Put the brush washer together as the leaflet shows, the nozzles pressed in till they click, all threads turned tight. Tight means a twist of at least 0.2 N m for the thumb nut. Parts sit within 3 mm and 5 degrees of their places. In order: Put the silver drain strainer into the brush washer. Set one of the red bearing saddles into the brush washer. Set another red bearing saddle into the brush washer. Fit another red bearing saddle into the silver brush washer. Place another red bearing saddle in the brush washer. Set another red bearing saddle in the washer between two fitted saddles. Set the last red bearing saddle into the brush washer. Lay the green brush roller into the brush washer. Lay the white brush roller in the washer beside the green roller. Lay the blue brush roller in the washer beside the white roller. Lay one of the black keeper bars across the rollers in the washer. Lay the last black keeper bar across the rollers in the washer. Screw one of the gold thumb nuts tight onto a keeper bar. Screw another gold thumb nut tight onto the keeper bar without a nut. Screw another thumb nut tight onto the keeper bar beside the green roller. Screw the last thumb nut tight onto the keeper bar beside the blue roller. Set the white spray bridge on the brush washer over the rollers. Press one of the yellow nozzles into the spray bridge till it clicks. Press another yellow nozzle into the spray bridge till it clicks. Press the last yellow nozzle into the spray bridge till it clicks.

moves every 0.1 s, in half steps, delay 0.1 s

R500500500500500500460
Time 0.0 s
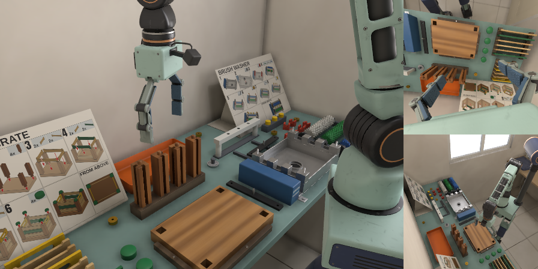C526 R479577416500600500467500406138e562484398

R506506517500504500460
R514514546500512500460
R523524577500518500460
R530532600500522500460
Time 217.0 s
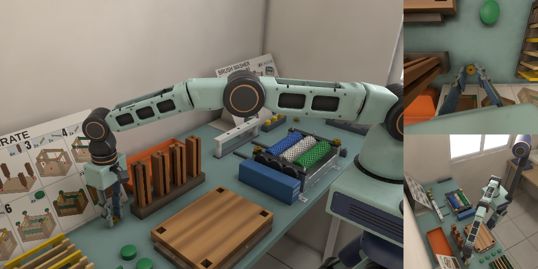C526 R438653434500600500453500412026e523562431

R500448500
R500428500
R502400500
R508382500
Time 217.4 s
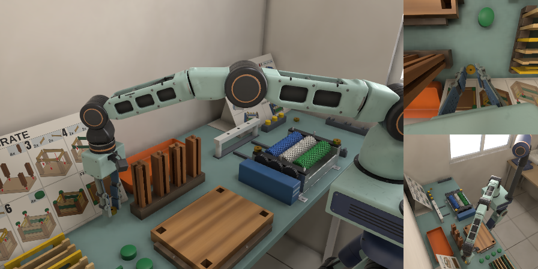C526 R438643434500600500453500412026e524555431

R508372500
R508376500
R516388500500490500500
R529404502502474500500
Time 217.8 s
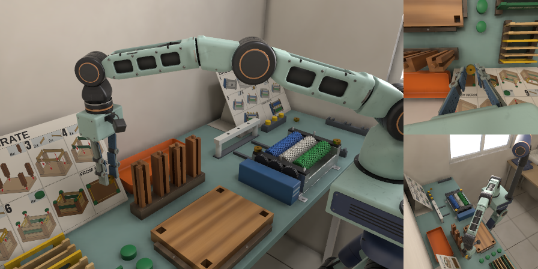C526 R439615434500600500453500412026e527542431

R546436504502444498500
R559472505500416498500
R574494508500402498500
R588498507500396498500
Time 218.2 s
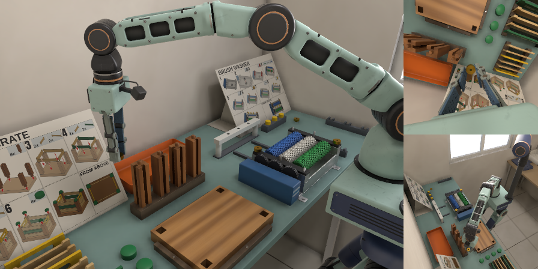C526 R449601434499600500492500400026e537523433

R594502506500394498500
R592504506500394498500
R588508507502394498500
R581516506502398498500
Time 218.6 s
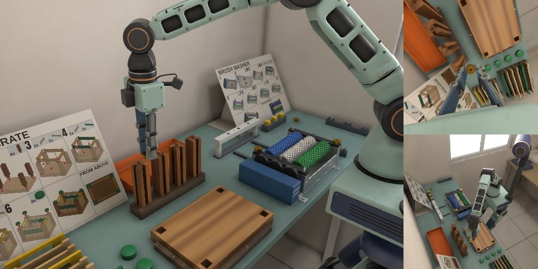C526 R466601436499600500558501418026e553505439

R566544504499422496500
R548574504499452496500
R525602503500476498500
R510616500
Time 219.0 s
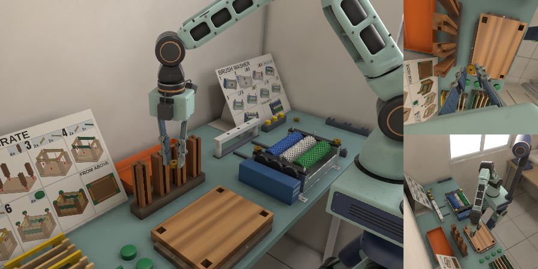C526 R483611437500600500597500474026e560500444

R502600500
R500574500
R500538500
hold
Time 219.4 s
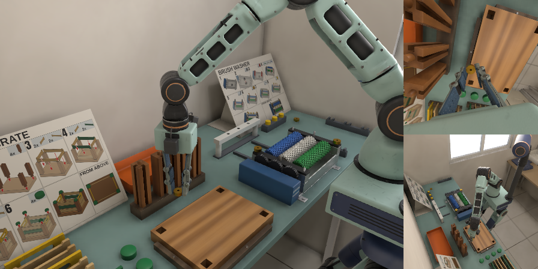C526 R484632437500600500598500478026e552508446

hold
hold
hold
R500500500 B499498500
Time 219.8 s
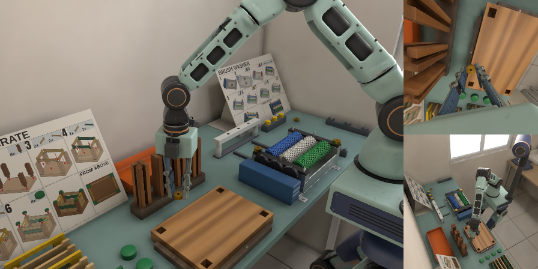C526 R484634437500600500597500478026e551508446

B498493500
B497488500
B496483500
B494479500
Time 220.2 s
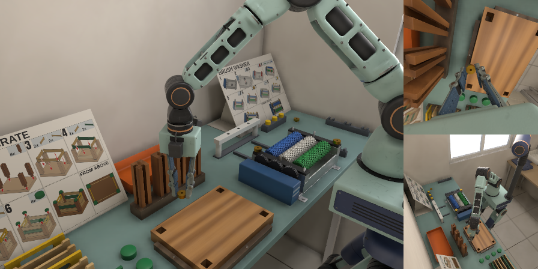C526 R487634439500600500597500478026e554508448

B493475500
B492471500
B492468501
B491466501
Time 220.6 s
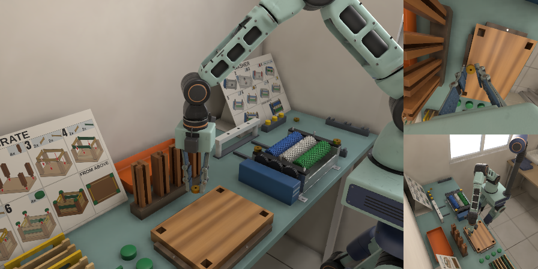C526 R496634445500600500597500478026e563508454

B491465500
B491464500
B491464500
B490465500
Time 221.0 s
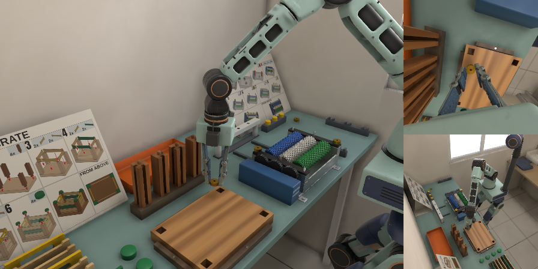C526 R511634454500600500597500478026e576508463

B491466501
B491468501
B492471500
B493474500
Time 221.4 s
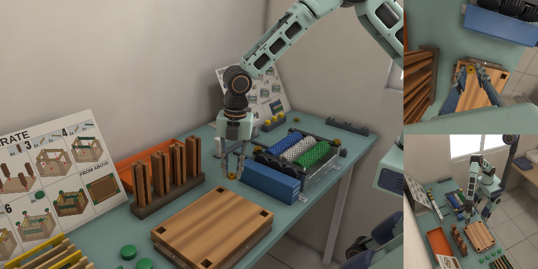C526 R523634462500600500598500478026e590508471

B494478500
B496482500
B497487500
B498492500
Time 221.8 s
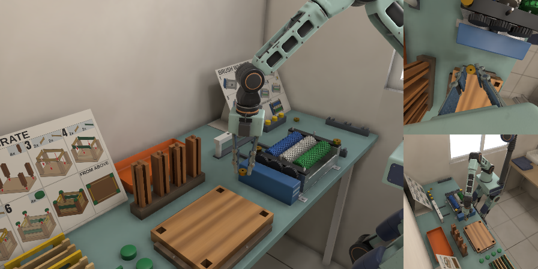C526 R532634468500600500598500478026e598508477

hold
hold
hold
hold
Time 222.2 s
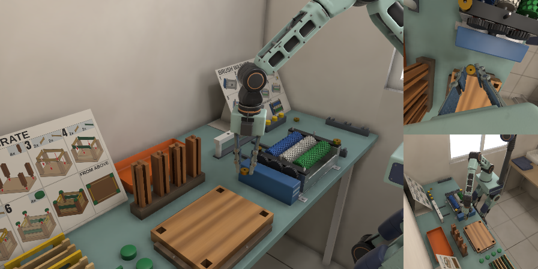C526 R533634468500600500598500478026e600508478

hold
R508474500500494500500
R521452501500482500500
R544452503500448500500
R563470506500416498500
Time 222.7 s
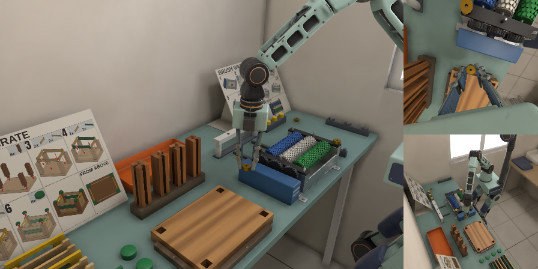C526 R535629468499600500599501484026e604505478

R576480508500400498500
R581484506500398498500
R583484504500396500500
R581484504500396500500
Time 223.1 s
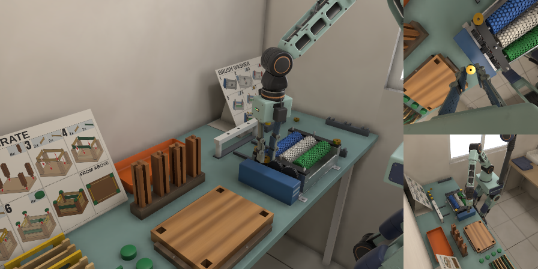C526 R551623470499600500585500552026e617497483

R581484506500396498500
R581486506500396498500
R573496506500398498500e556486520
R561508505502410498500e538508553
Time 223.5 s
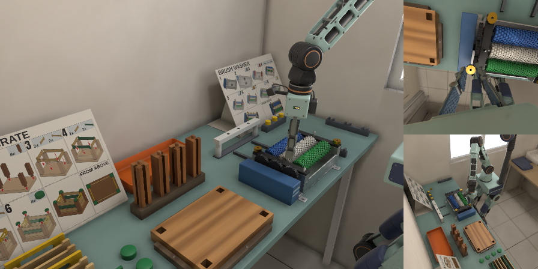C526 R569620471499600500523500597026e632490486

R540530503500446498500e509526570
R521544501e485528551
R508536498e481518523
R502516498500500500500
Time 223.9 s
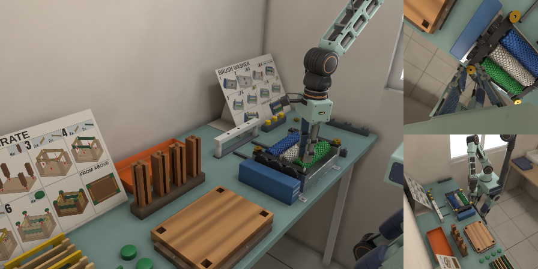C526 R579626472500600500480500598026e636494497

R502504500
R500502502
hold
hold
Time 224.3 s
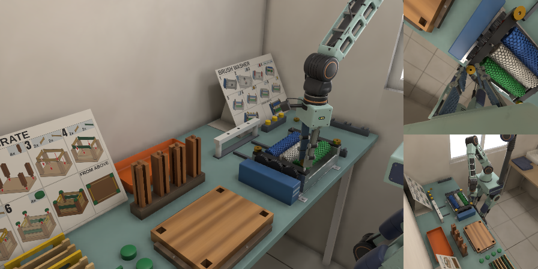C526 R579628472500600500480500598026e634495498

hold
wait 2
R504504499502500500500
R508508500
R504510501
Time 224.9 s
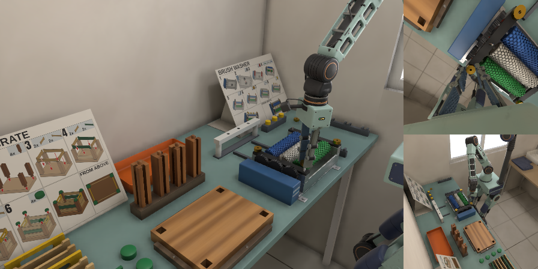C526 R579629472500600501480499598026e634495497

R500510502
R500512500
R502514500
R500510500
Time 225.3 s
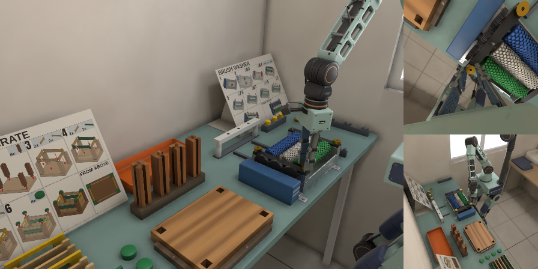C526 R580631472500600501480499598026e632496498

hold
hold
R500502500500542500500
R502502500500584500500
R502502500500604500500
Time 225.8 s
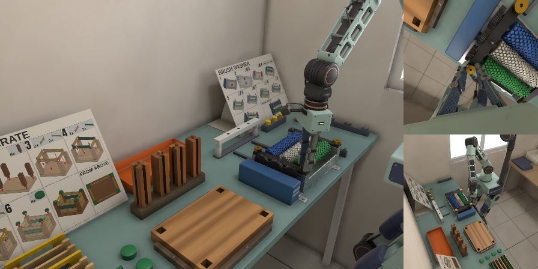C526 R580632472500600501492499600026e631495496

R502502500500612500500
R502502500500614500500
R502502500500616500500
R502502500500616500500
